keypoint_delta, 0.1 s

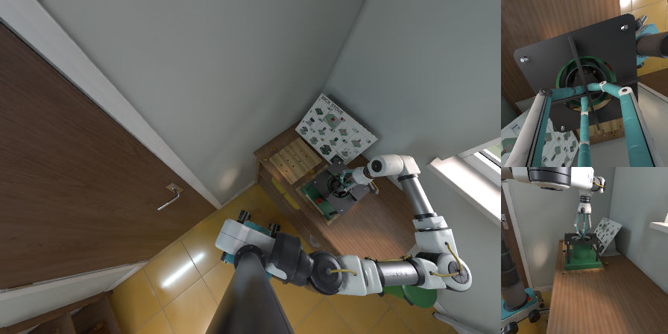R 486 927 265, -7 100 2, -99 -8 15, 4, tips 0 -2 198, 10 6 199, -10 6 199. Base. Camera 1138, -1 93 37, 100 1 0

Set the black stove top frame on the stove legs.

R499508499541503495460496507t500526488i463480479m537477478 B500500500
